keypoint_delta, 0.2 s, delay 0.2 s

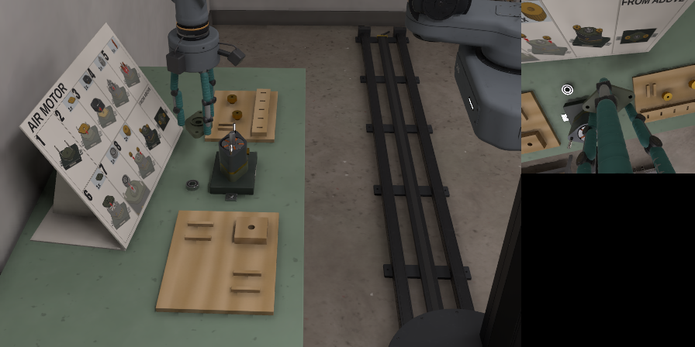R -143 779 1247, -1 100 0, -47 -1 88, 62. Base. Camera 874, -1 60 80, 100 2 0

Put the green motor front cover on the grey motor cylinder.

R530468474497500507507502491
